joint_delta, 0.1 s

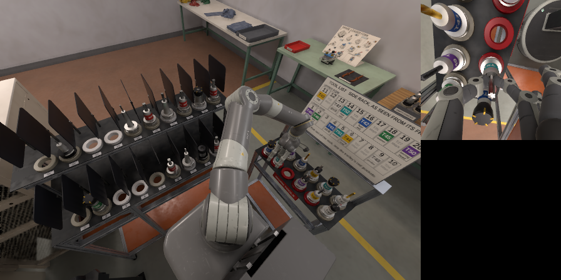R joints 46 77 -56 84 -90 -69 -13, 153 -610 958, 0 0 -100, -1 100 0, 5, tips 0 -14 175, 30 101 173, 0 14 178, -30 101 174. Torso joints 979. Base. Head -40 52. Camera -3 108 1841, 47 -40 -79, -64 -77 0

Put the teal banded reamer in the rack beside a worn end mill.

R498497499503500500498495t500523488i500494503m500462479r500498501 B500500500
